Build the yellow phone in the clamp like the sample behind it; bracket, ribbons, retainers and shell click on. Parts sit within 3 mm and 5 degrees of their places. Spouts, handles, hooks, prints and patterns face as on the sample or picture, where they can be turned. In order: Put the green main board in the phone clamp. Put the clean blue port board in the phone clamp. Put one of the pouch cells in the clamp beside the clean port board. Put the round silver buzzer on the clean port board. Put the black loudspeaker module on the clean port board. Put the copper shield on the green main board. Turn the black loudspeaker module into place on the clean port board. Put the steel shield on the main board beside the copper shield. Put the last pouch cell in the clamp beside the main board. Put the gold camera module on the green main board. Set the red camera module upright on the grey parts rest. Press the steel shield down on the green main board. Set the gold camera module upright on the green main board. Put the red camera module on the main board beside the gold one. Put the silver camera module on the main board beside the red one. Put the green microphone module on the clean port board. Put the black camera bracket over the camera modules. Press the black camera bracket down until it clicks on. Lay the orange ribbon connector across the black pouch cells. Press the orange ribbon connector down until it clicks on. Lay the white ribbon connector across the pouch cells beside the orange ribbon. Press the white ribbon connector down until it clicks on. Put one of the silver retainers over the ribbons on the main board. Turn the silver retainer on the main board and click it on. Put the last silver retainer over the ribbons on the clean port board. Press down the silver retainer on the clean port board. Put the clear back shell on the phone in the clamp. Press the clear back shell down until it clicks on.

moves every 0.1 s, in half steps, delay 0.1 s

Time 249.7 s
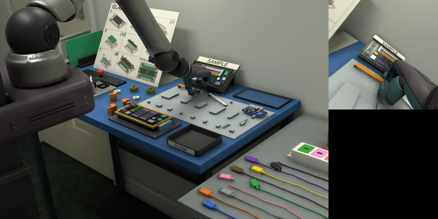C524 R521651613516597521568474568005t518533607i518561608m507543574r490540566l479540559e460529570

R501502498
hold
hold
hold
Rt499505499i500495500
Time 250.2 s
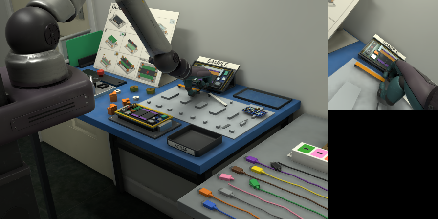C524 R521652613516597521568474568005t518533607i518561608m507543574r490540566l479540559e461530570

hold
Rt500504500
Rt500499500i500499499
Rt501501499i501497498m500500498r500500498l500500499
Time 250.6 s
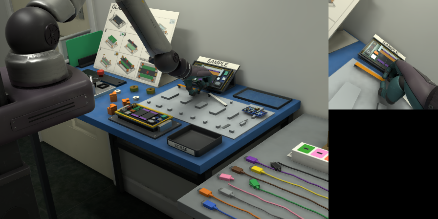C524 R521652613516596521568474568000t517536607i518558609m507543574r490540566l479540559e461530570

Rt501502498m500500497r500500497l500500497
Rt501503498i501496498m500500497
Rm500500497r500500497
R499498497t500503499m500500497r500500497l501501498
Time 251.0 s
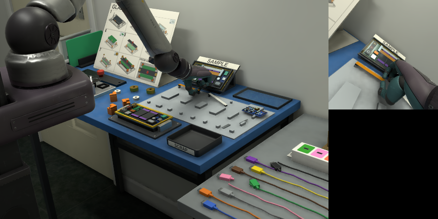C524 R521652613516596521568474568000t518536606i519558608m507543571r490540563l479540557e461530570

R499492497i500495498m500500497l501501498
R498482495m500500497r500500497l501501498e492486497
R496468492499500502500i501495498m500500497l500500498e493472491
R493456485497500503500t500504499m500500497r500501497l500500498
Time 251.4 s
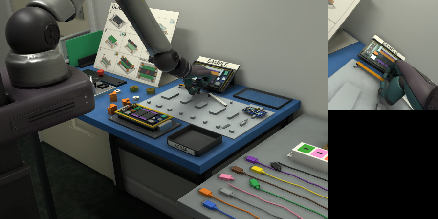C524 R521651613516596521568474568000t518536606i518557608m507543567r490540560l479541554e460529570

R482450472493500508500
R473450456490498511500m500501498r500501498l500501498
R462466440486498516500
R456486427483498517500
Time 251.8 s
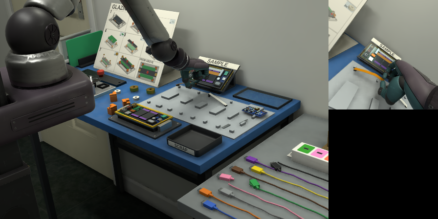C524 R518643609512598517569480569000t518536606i519557608m507544564r490541557l479541552e459521566

R457512430483498517500m500501498r499501499
R462532440485500514500
R474544459490500509500
R482546474494500506500
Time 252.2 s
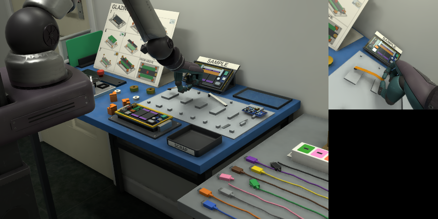C524 R511645598503600508570492571000t518536606i519557608m507545563r490542556l478541551e462514561

R492536487
R496524492
R499514496
hold
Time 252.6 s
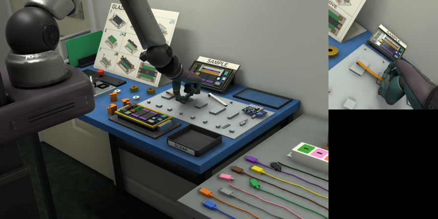C524 R509651596501600506570495571000t518536606i519557608m507545562r490542556l478542551e463518563

hold
hold
Rt500501499i500497498
Rt500500501i500499500
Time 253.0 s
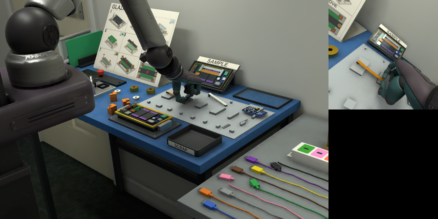C524 R509652596501600506570495571000t518536606i519557608m507545562r490542556l478542551e464519563

Rt500498500i500502500
Rt500496501i500505500
Rt500496501
Rt500497500i500504500m500500501
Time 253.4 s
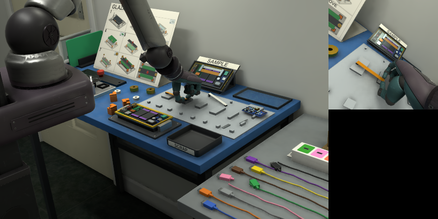C524 R509652596501600506570495571004t518533606i519560608m507545562r490542556l478542551e464519563

Rt500499500m500499505r500500503l500499504
Ri500501500m500499506r500499504l500499503
Ri499500500m500500506r500499507l501498506
Rm500500506l501499504
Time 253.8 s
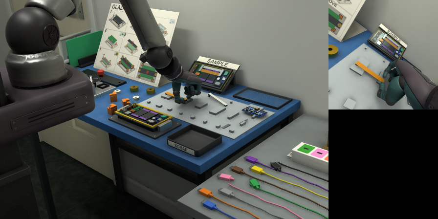C524 R509652596501600506570495571007t518532607i519563608m507544567r490541560l478540554e464519563

Rm500500505r500499505l500500503
Rm499499504r500500502l500500502
Rm499500502r500500502
hold
Rm500500501
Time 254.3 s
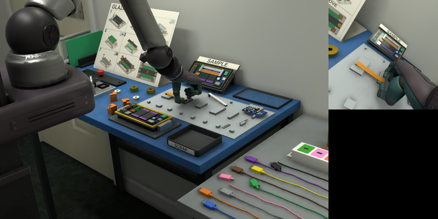C524 R509652596501600506570495571007t518532607i518563608m506544573r490540566l478539559e463519563

Rl501500501
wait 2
R495488502499498502500
R488480509497498501500
R474476527494496504500
R458482540494494506500
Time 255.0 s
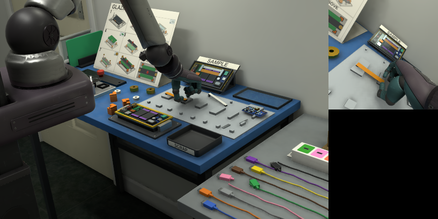C524 R508650597500600506569496572007t518532607i518563608m506543574r490541566l479539560e463518562

R457494544493494508500
R464506536494494506500
R480508520
hold
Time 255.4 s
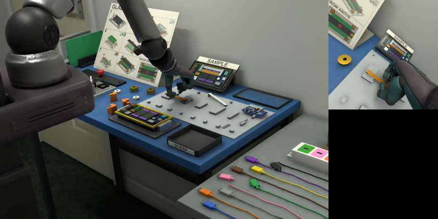C524 R502650603497600501567501574007t518532607i518563608m506543574r490541566l479539560e460516563

R496500501
hold
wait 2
R501506498
R500510500
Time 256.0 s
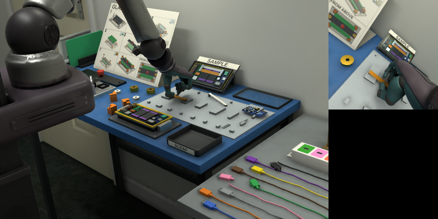C524 R501650604496600501567502574007t518532607i518563608m506543574r490541566l479539560e459516564

R501512498
hold
hold
R499498497
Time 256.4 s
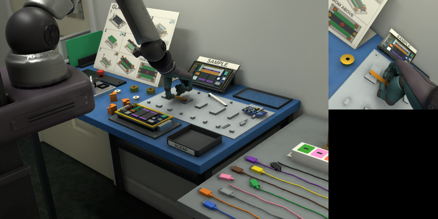C524 R501652604496600501567502574007t518532607i518563608m506543574r490541566l479539560e459518564

hold
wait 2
Rt500505500i501494500
hold
hold
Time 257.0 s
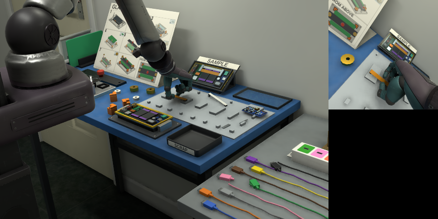C524 R501652604496600501567502574003t518534607i518560608m506543574r490541566l479539560e459518564

Ri501494500
Ri500499500
Rt500498498i500498498m500500499r500500499l500500499
Rt500500498i500498497m500500497r500500497l500500498
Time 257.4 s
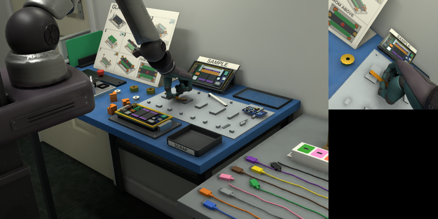C524 R501652604496600501567502574000t518535607i519556609m506543574r490541566l479539560e459518564

Rt500502498i500496498l500500497
Rm500500497r500500497
R499492496t500502500m500500497r500500497l500500498
R496484492r500501498l500501498
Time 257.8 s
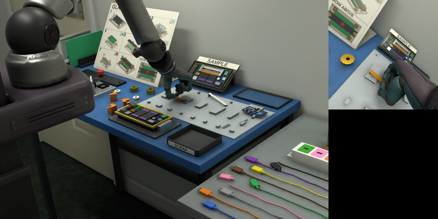C524 R501652604496600501567502574000t518534606i519555608m506544571r490540563l479539557e459518564

R490472481t500502499m500500498r500501498
R480464465502498501500
R468462442e480456478
R455464423500496500500
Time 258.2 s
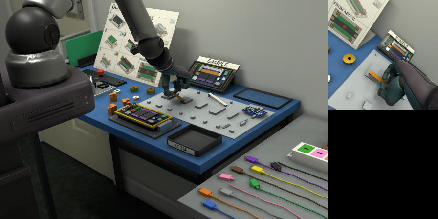C524 R499648601496600501567501575000t518534607i519555608m506544568r490541561l478541555e458514563

R444472406500496500500
R439478398500496500500
R437488391499496502500
R437494391499496502500
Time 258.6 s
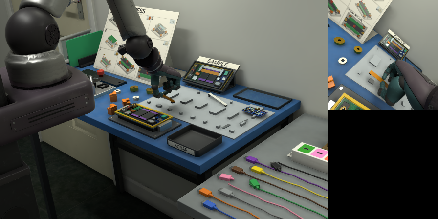C524 R491643587497600501565501576000t518534607i519555608m506544568r490541561l478541555e454507559

R442502401
R450508414500496500500
R463514436
R476516455
